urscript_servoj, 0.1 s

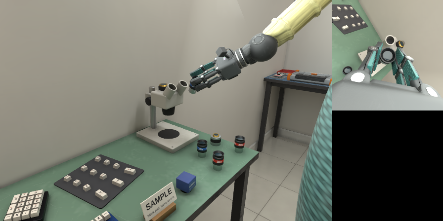R joints 158 33 22 139 4 23 104, 642 -87 277, 70 51 -50, 71 -58 41, 35. Torso joints 514. Camera 41 452 465, 78 -52 -35, -56 -83 -2
servoj([2.7602, 0.5825, 0.3825, 2.4310, 0.0656, 0.3980, 1.8219])
rq_move(175)
set_torso([0.514])

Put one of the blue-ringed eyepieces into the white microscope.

servoj([2.7480, 0.5830, 0.4015, 2.4223, 0.0619, 0.4021, 1.8224])
rq_move(203)
